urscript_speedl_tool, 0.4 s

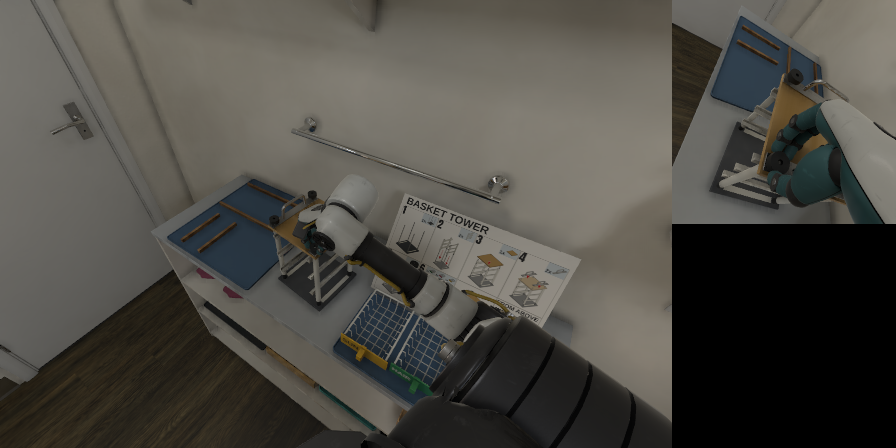R -51 534 494, -1 100 0, -64 -1 77, 18, tips 14 30 124, 24 63 125, 6 62 125, -9 40 58, -21 40 53. Base. Head -43 43. Camera 786, 0 68 73, 100 0 0

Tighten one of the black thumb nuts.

speedl(in_tool([0.000, 0.001, 0.000, 0.01, -0.01, 0.88]), a=5)
rq_move(248)
set_thumb([0.003, 0.001, -0.002])
set_index([0.000, 0.000, 0.000])
set_middle([0.000, 0.000, 0.000])
set_ring([-0.001, 0.001, -0.002])
set_little([-0.001, 0.003, -0.003])
set_base([0.000, 0.000, 0.000])
set_head([0.00, 0.00])
